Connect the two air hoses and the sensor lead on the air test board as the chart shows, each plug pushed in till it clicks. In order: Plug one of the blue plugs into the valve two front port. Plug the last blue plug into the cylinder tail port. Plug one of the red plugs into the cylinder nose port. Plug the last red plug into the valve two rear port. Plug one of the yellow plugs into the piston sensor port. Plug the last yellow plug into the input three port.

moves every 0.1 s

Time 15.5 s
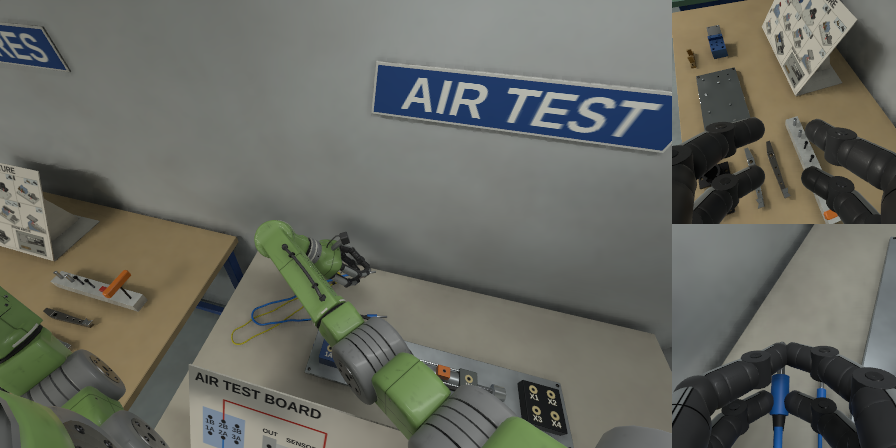C547 R517656359577563511515498401000t518497646i518507646m482507645r482485646e515617290 L332595331439565545559500581026t518521646i518479647m482479647r482521647e408617276

R528456498500501502500
R526464498501502502500
R519475498
R513483499500501500500
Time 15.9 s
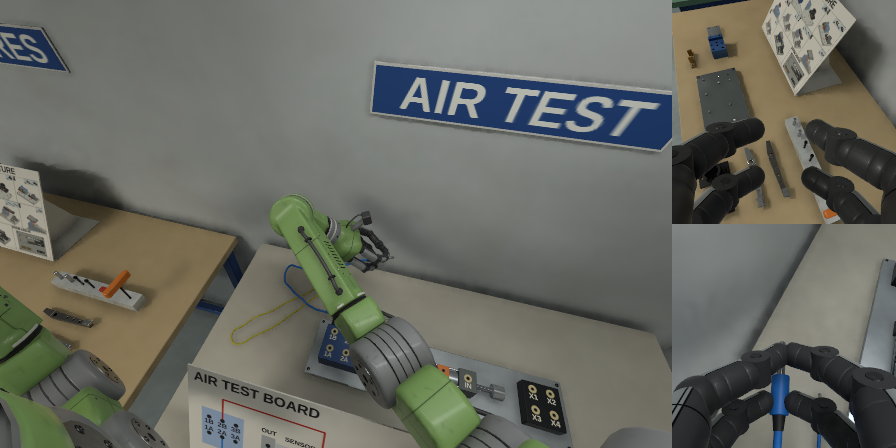C547 R526642359575566511514500401000t518497646i518507646m482507645r482485646e521611288 L332594331438564545559500581026t518521646i518479647m482479647r482521647e407617277

R506491499
R503497499500500500500
hold
hold
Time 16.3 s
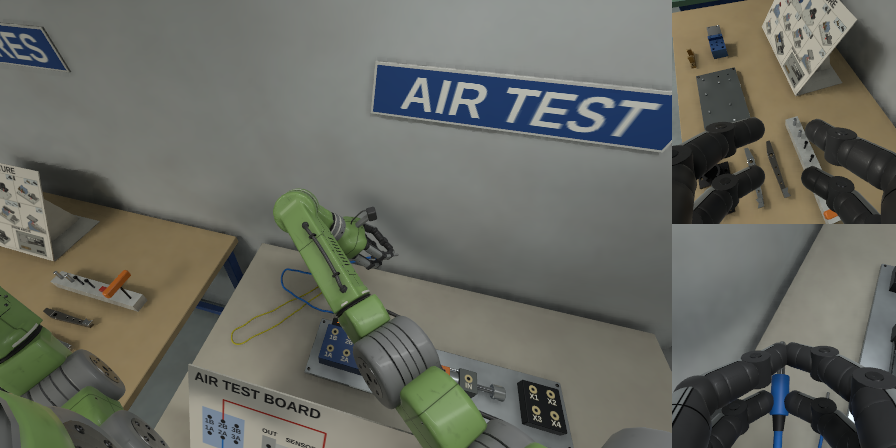C547 R528640359575566511514500401000t518497646i518507646m482507645r482485646e522610288 L332595331438565545559500581026t518521646i518479647m482479647r482521647e407617276

hold
hold
hold
R501499499
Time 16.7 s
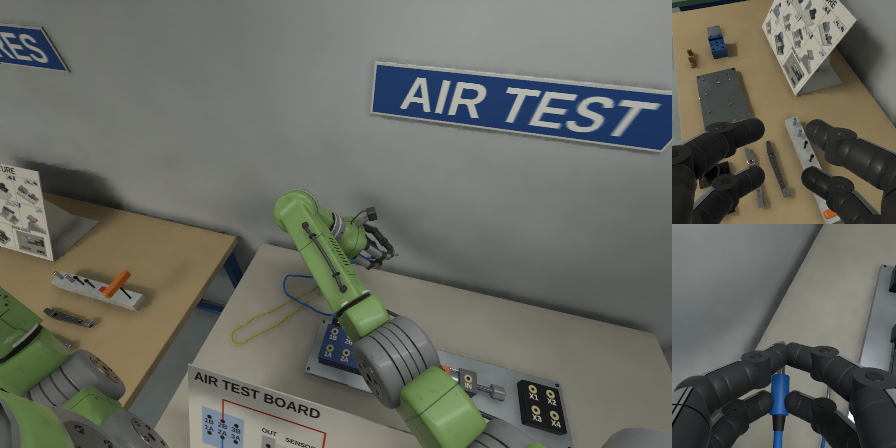C547 R528640359575566511514500401000t518497646i518507646m482507645r482485646e522610288 L332595331438564545559500581026t518521646i518479647m482479647r482521647e407617276

hold
hold
R502499498
hold
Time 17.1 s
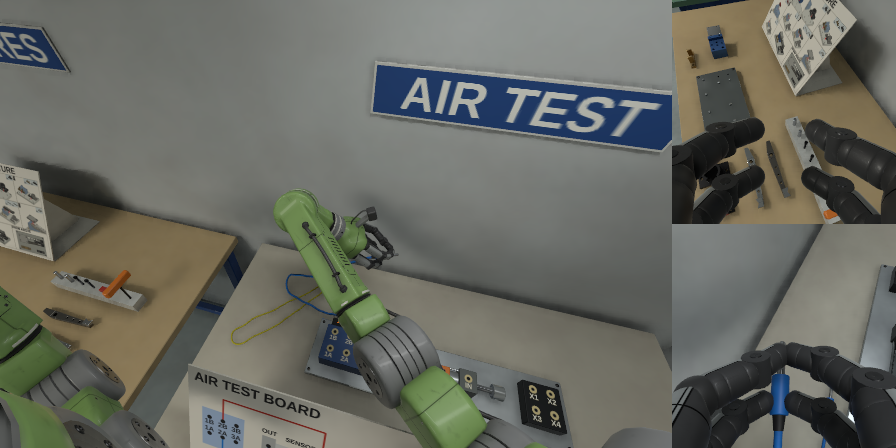C547 R528640359575566511514500401000t518497646i518507646m482507645r482485646e522610288 L332595331438564545559500581026t518521646i518479647m482479647r482521647e407617276

hold
R501498499 L501497499
R501492499e499490501 L501491499e500492501
R501483499e499481501 L501483499e500484500
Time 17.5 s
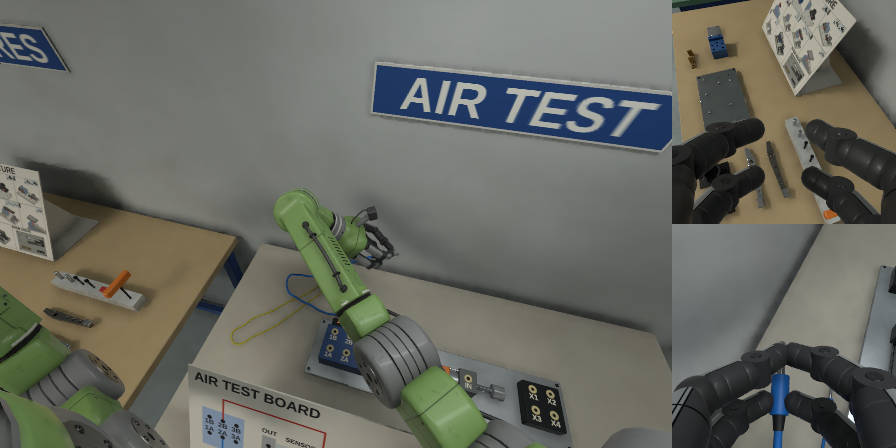C547 R528639359575566511514500401000t518497646i518507646m482507645r482485646e522610288 L332594331438565545559500581026t518521646i518479647m482479647r482521647e407616277

R501477498e499477501 L502476498e500478500
R501477498e499478501 L502477498e500478500
R501480498e499481501 L502480498e500481500
R501489499 L501489499e500489500
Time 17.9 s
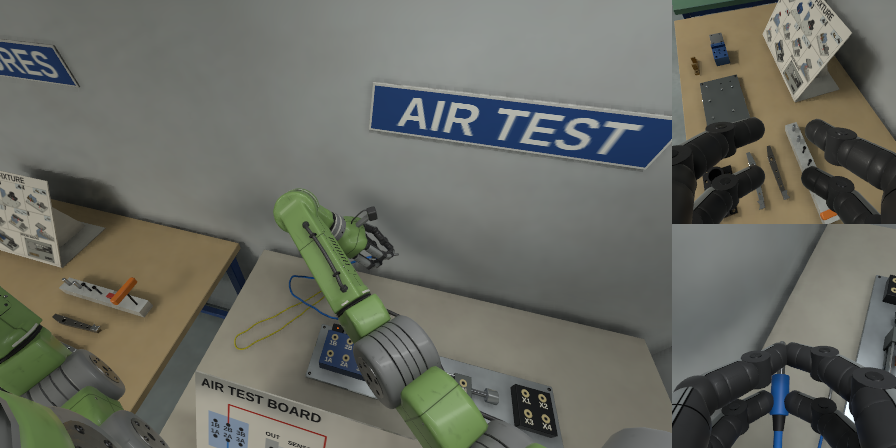C547 R528639359575566511514500401000t518497646i518507646m482507645r482485646e522610288 L332595331438564545559500581026t518521646i518479647m482479647r482521647e407617277

L501496499
R501499499
hold
hold
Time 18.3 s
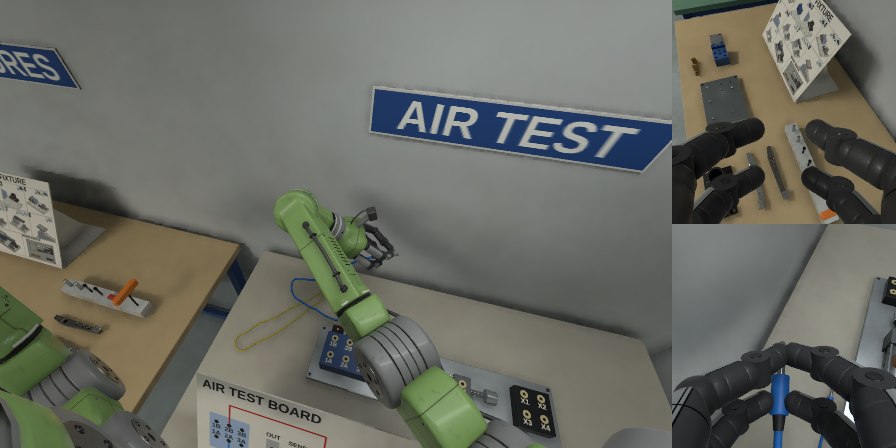C547 R528640359575566511514500401000t518497646i518507646m482507645r482485646e522610287 L332595331439565545559500581026t518521646i518479647m482479647r482521647e407617276

hold
hold
hold
hold
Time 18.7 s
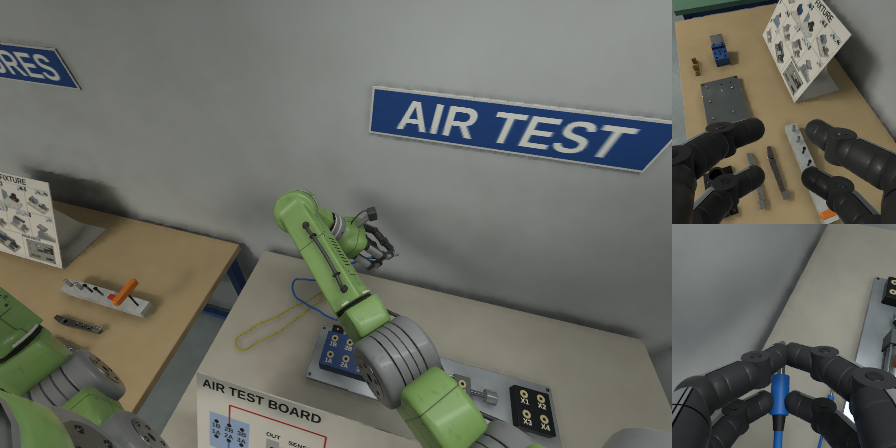C547 R528639359575566511514500401000t518497646i518507646m482507645r482485646e522610288 L332595331438564545559500581026t518521646i518479647m482479647r482521647e407617276

B501498496
B502493484
B504485466
B506479449
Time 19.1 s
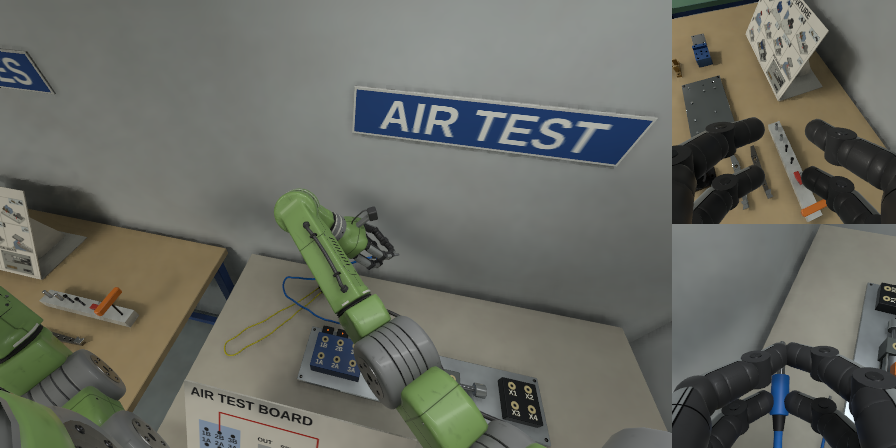C547 R529639360575565511514500401000t518497646i518507646m482507645r482485646e523610289 L333596332439565546559499581026t518521646i518479647m482479647r482521647e408617275

B507475440
B507474440
B506476447
B504483462
